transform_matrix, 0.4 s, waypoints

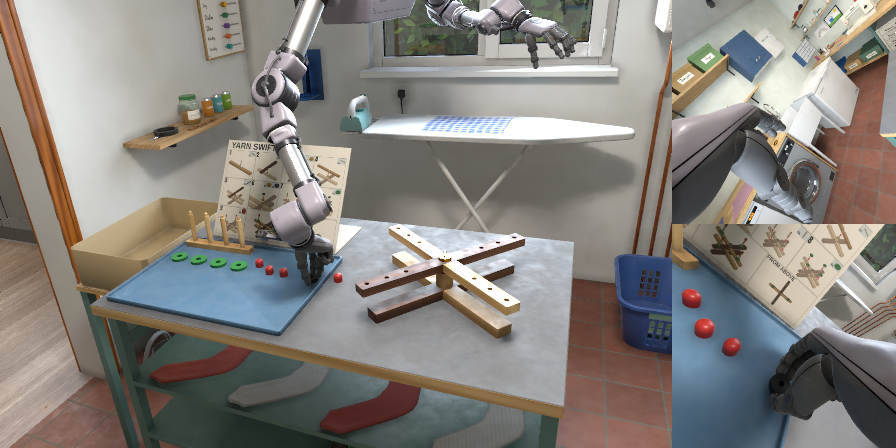R 107 -492 24, 1 0 -100, -22 98 0, 27, tips 15 24 124, 22 66 125, 5 65 126, -11 40 66, -27 38 59. L 419 317 436, 42 2 -91, -80 47 -36, 96, tips 15 12 123, 26 -105 124, 5 -106 125, -16 -106 122, -40 -102 103. Base. Camera 886 -1393 691, -56 72 -41, 81 58 -7
right matrix: -0.977 -0.215 0.005 0.107 -0.215 0.977 -0.003 -0.492 -0.005 -0.004 -1.000 0.024; gripper: 0.027; thumb: 0.015 0.024 0.124; index: 0.022 0.066 0.125; middle: 0.005 0.065 0.126; ring: -0.011 0.040 0.066; little: -0.027 0.038 0.059
left matrix: -0.421 -0.803 0.423 0.419 -0.881 0.473 0.022 0.317 -0.218 -0.363 -0.906 0.436; gripper: 0.096; thumb: 0.015 0.012 0.123; index: 0.026 -0.105 0.124; middle: 0.005 -0.106 0.125; ring: -0.016 -0.106 0.122; little: -0.040 -0.102 0.103
base: 0.000 0.000 0.000

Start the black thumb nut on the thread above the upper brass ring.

right gripper: 0.008; thumb: 0.017 0.045 0.118; index: 0.021 0.056 0.122; middle: 0.005 0.054 0.121; ring: -0.011 0.040 0.063; little: -0.027 0.038 0.056
